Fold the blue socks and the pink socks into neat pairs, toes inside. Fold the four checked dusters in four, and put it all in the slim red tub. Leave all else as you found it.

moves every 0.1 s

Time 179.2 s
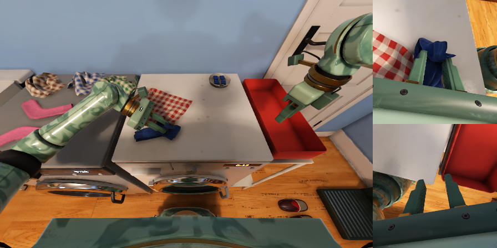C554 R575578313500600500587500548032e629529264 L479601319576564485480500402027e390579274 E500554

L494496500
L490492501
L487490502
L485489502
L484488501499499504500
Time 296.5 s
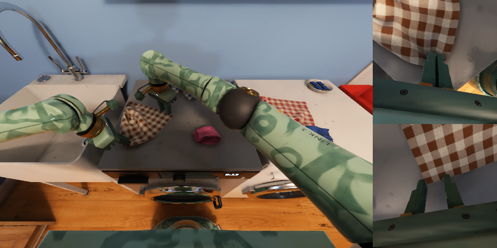C552 R476604351504600504418501557029e528549301 L441604312527594521562500421002e367544260 E500552

hold
R501499500501500500500
hold
R500500500
R500505501
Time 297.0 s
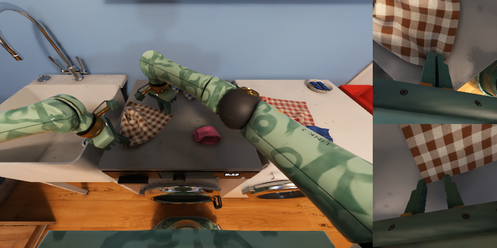C552 R476604351504600505418500557029e528549301 L441604312527594521562500421002e367544260 E500552

R500511501
R499514501
R499515501
R500511500
R500506500
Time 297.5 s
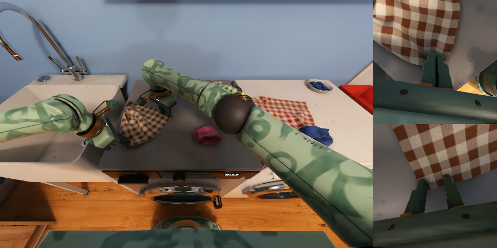C552 R475610352504600505418500557029e526551299 L441604312527594521562500421002e366544260 E500552

R500504500
R500503500
R500502500
hold
hold
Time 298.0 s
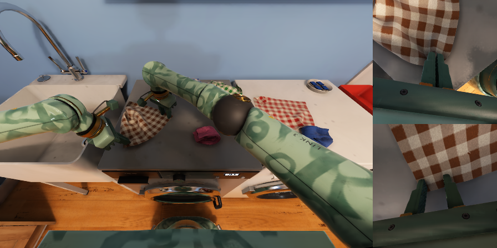C551 R475611352504600505418500557029e525552299 L441604312527594521562500421002e366544261 E500552

R501502500500500500492
hold
R501501500
hold
hold
R500501499500500500492
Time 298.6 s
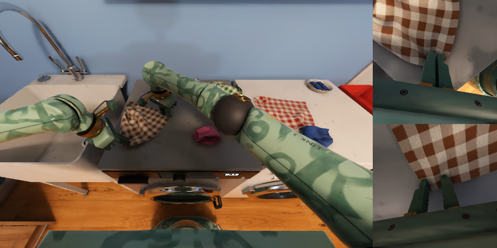C551 R475611352504600505418500557014e525552299 L441604312527594521562500421002e366544261 E500552

hold
R500501500500500500495
hold
R501500500
hold
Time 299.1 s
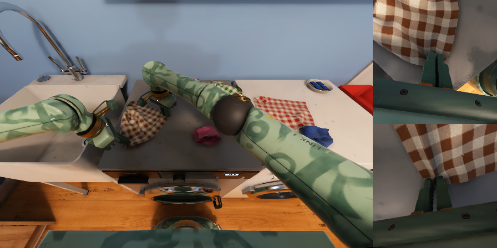C552 R475611352504600505417500556007e525551299 L441604312527594521562500421002e366544260 E500552

R501500500500501500495
hold
hold
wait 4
Le499492501
hold
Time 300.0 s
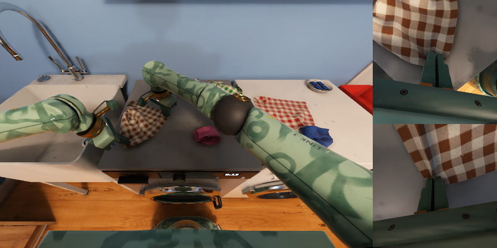C551 R475611352504600505418500557002e525552299 L441604312527594521562500421002e367543261 E500552

R501498498 L500498500500501500500e500492501
R502493494500503500500 L499494499499503500500
R503486489500507501500 L497488498500505500500
R505479484499511501500 L495483497500507500500
R506473481498513501500 L495479497499509500500
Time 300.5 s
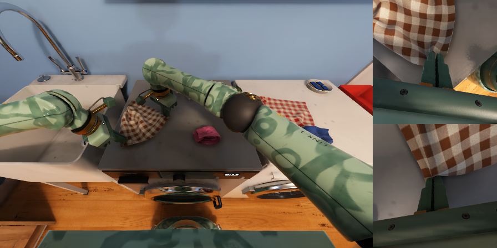C552 R476607348503600505423499564002e533552302 L440600312528594519556500417002e366540259 E500552

R506471480498514501500 L494477498499510500500
R507472480498514501500 L494478498500510501500
R507472479498514501500 L494478497500510501500
R506472479498514501500 L495478497499510500500
R506471479498514501500 L494478497499510500500
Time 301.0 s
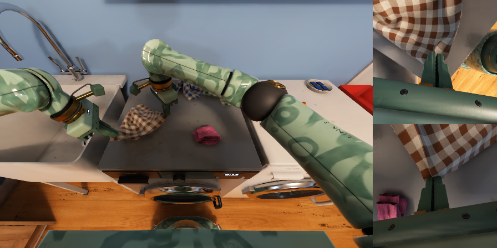C552 R479592338501600502442499582002e544547306 L437588310531594513540499408002e364536257 E500552

R506472479498514501500 L494478497500510501500
R505472478498513501500 L496477496500509501500
R504472477498511502500 L497476495500508501500
R504473477498510502500 L497476493500507500500
R503473476498510502500 L497475492500506500500
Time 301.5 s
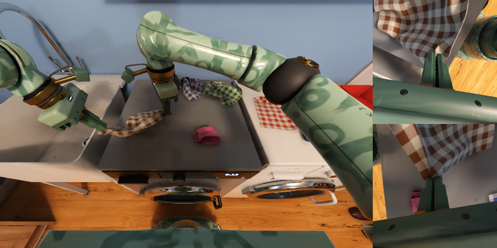C552 R482578327498600500462499592002e552535308 L434576308531595508525500403002e364533255 E500552

R503474476499510502500 L497475492499506501500
R503474476499510502500 L497474493500507501500
R503474476499510502500 L498475493500507501500
R503473476499510502500 L498475493500507501500
R503473476499510502500 L498475493500506501500
